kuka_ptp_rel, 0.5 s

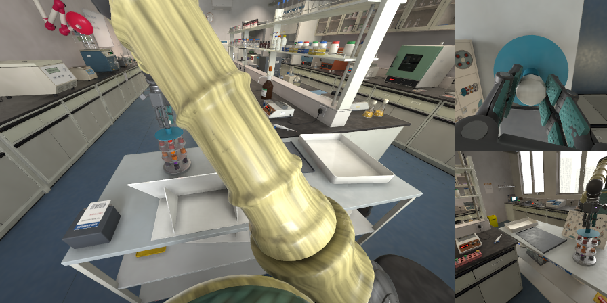R joints 143 -12 -17 81 22 -67 118, 848 -228 289, 0 0 -100, 72 -69 0, 37. Torso joints 593. Base. Head -37 36. Camera 120 -54 607, 65 -49 -59, -60 -80 0

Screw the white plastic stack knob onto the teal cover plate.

PTP_REL {A1 0.07, A2 -0.06, A3 -0.05, A4 0.12, A5 0.07, A6 0.12, A7 0.21}
GRIP(51.8)
